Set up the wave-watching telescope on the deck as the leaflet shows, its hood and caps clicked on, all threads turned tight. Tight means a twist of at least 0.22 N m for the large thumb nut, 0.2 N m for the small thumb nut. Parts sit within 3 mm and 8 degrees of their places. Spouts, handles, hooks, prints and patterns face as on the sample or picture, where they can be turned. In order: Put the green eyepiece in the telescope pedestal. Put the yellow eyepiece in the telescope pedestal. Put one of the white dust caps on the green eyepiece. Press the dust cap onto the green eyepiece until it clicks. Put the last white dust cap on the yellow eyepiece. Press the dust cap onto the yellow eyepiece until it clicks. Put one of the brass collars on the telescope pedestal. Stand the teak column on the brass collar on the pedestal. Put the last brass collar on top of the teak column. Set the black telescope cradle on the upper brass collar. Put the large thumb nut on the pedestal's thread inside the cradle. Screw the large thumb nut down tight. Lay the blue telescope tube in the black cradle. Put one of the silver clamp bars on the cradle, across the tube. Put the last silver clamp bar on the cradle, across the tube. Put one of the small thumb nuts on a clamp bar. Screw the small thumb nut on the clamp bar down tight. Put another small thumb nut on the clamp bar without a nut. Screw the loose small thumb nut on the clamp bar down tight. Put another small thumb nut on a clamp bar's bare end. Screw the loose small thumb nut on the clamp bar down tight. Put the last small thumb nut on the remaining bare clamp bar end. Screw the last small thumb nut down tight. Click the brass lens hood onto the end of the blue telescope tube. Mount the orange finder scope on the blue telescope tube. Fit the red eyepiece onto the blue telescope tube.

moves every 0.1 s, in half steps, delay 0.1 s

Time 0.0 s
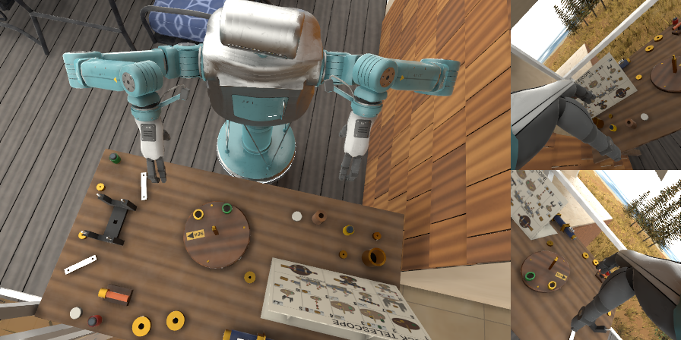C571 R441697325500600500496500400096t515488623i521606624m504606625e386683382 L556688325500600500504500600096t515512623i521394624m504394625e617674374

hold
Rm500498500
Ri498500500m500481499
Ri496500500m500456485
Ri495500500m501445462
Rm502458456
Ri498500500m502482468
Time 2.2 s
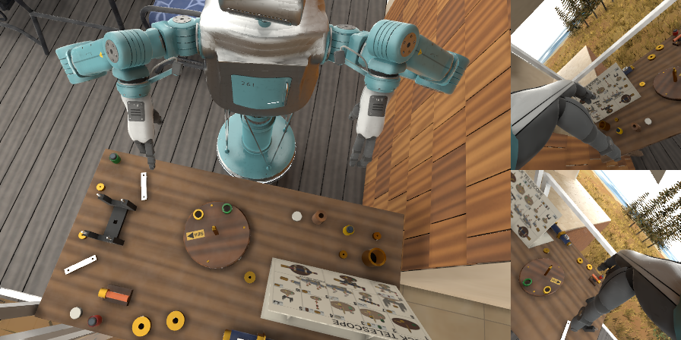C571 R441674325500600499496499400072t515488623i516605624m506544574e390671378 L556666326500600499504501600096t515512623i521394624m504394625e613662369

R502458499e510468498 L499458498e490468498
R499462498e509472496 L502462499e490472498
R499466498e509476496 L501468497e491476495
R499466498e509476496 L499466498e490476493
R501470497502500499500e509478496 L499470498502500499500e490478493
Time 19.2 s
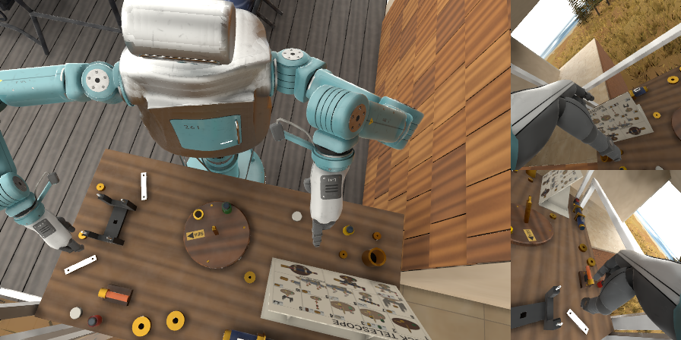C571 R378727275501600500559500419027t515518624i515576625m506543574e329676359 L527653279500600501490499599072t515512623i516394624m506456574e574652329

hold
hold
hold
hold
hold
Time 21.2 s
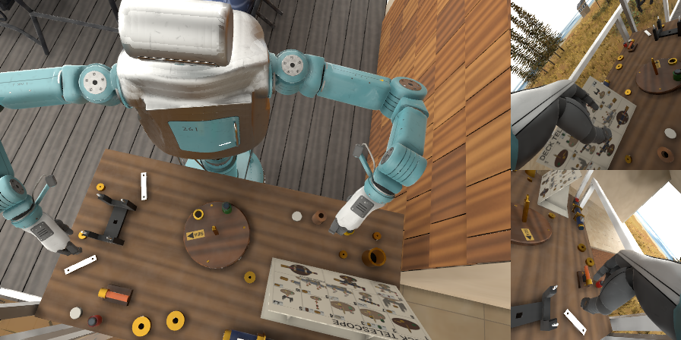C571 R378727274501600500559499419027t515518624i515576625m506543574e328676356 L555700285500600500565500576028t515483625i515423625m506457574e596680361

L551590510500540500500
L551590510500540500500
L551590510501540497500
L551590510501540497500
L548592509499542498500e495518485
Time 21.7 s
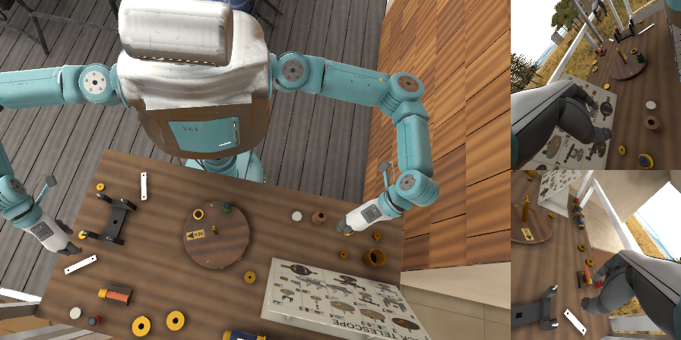C571 R378727274501600500559499419027t515518624i515576625m506543574e328676356 L568723288500600500587500549028t515483624i515423625m506456574e597684367

L546592510499542498500
L543592509499540498500
L542594510500540500500
L539592509500540500500
L534586507499538498500
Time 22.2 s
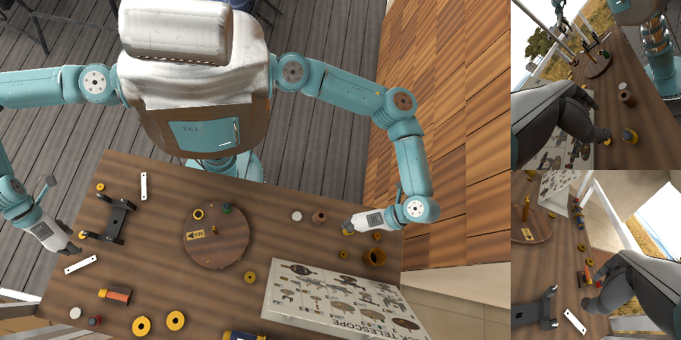C571 R377727274500600500559499419027t515518624i515576625m506543574e328675356 L579747291499600500599501515028t515483624i515423625m506456574e595691361

L521568504499530498500
L510546502499518498500
L503524501499508498500
hold
hold
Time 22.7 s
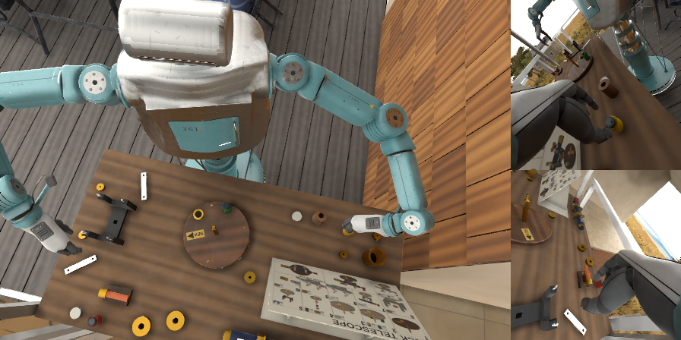C571 R378727274500600500559499419027t515518624i515576625m506543574e328676356 L583760291500600500600500496028t515483624i515423625m506456574e591698353

hold
hold
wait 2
L500516500
L500534500502500499500
L500546500
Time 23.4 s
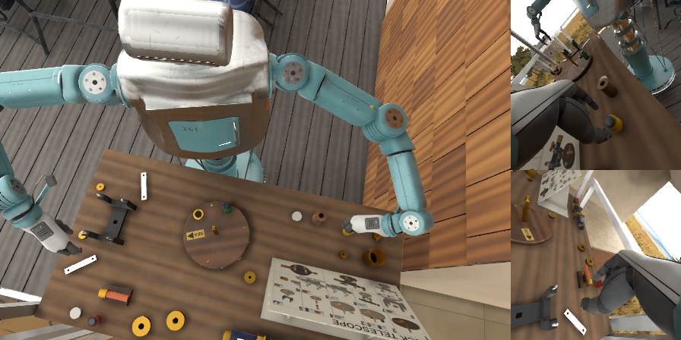C571 R377727274500600500559499419027t515518624i515576625m506543574e328675356 L583761291500600499600500496028t515483624i515423625m506456574e591698353

L499548498t500496500i500503500
L498544501t500490500i500509500
L498534501t500487500i500512500
L500520500t500498500i500502500
Lt500495499i500505499m500500499
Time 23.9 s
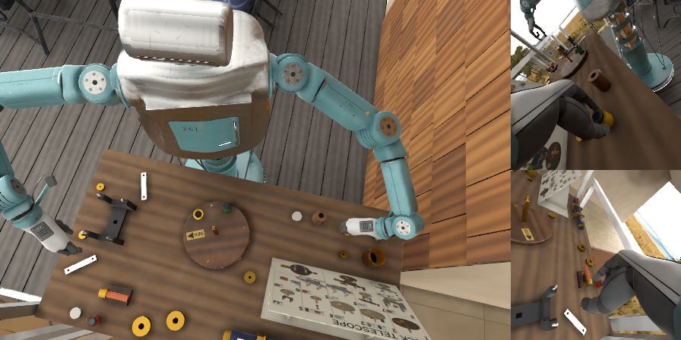C571 R378727274500600500559499419027t515518624i515576625m506543574e328676356 L583773291500600500600500496016t515474625i515431626m506456574e588703350

Lt501491497i502510497m500500497
Lt501487497i502513497
Lm500500497
Lt501488497i501512497m500500497
Lm500500497
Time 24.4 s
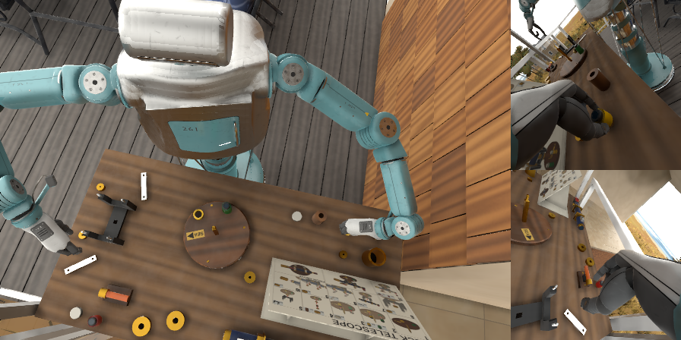C571 R378727274500600500559499419027t515518624i515576625m506543574e328676356 L583773291500600500600500496014t515474624i516432625m506456571e588704350

L500488500m500500497
L500466500
L489448500m500500497e517472514
L469442503500502500500
L443442506m500500497
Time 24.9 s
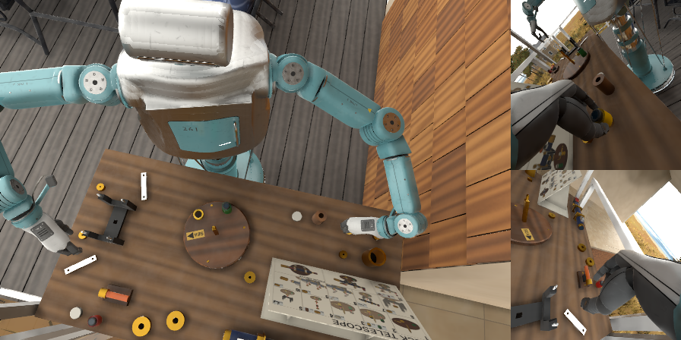C571 R378727274500600500559499419027t515518624i515576625m506543574e328676356 L581766291501600500600499496014t516473624i516432625m506456566e589701352

L418444508501502502500
L402450511501502502500
L394460513m500499498
L391470512501502502500
L389476511501504502500
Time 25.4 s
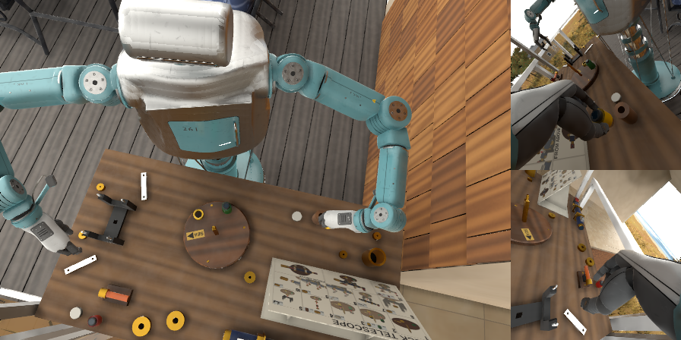C571 R377727274500600500559499419027t515518624i515576625m506543574e328676356 L559753294501600500600499495014t516473624i516432625m506456563e593696357

L387482511e494500481
L387484511e489506476
L387488511499502503500e484514470
L387492511e478520462
L387496511500502500500
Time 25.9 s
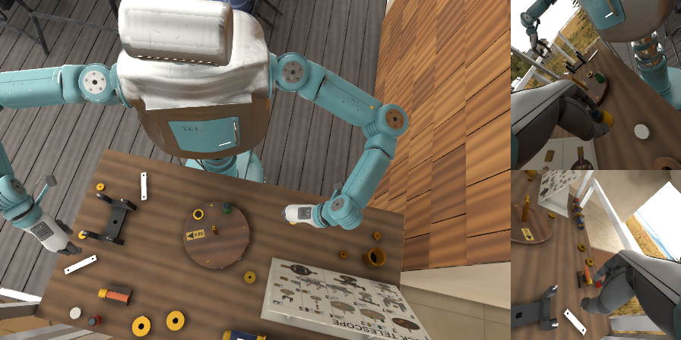C571 R378727274500600500559499419027t515518624i515576625m506543574e328675356 L530749297500600501600500492014t516473624i516432625m506455563e591698352

L387498511500502500500
L387500511
L387502511499502503500
L387504511
L385508512501504502500
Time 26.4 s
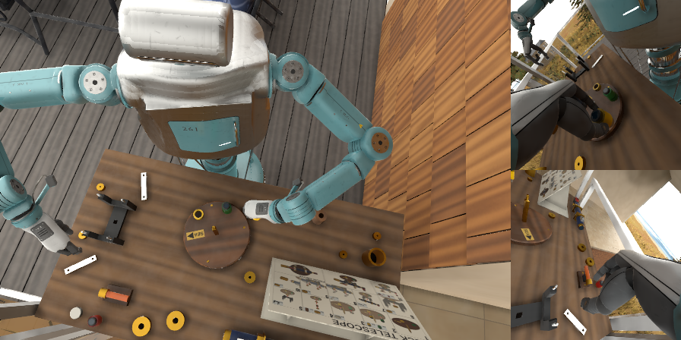C571 R378727274500600500559500419027t515518624i515576625m506543574e328676356 L500749299500600500600500490014t516473624i516432625m506455563e581705339

L387510511e431524439
L388514513500502500500
L389518512
L389522512498502501500
L396526512
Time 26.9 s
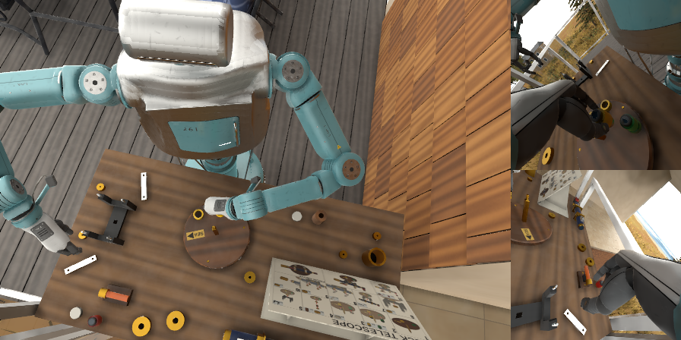C571 R378727274500600500559500419027t515518624i515576625m506543574e328676356 L471753302501600501599499489014t516473624i516432625m506455563e562712324

L408530511501502502500
L433532508501502502500
L466534502
L489526500
L498512501
